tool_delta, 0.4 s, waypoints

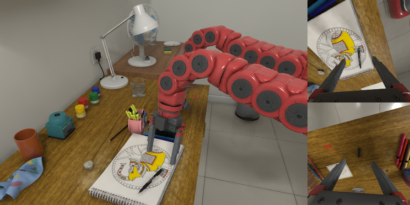R 134 499 951, -15 98 10, -55 0 -84, 78. L 15 489 518, -16 97 -20, 78 0 -62, 80. Camera 578, -1 50 86, 100 2 0

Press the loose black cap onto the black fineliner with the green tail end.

R505498546499500500448 L505501543500500499446
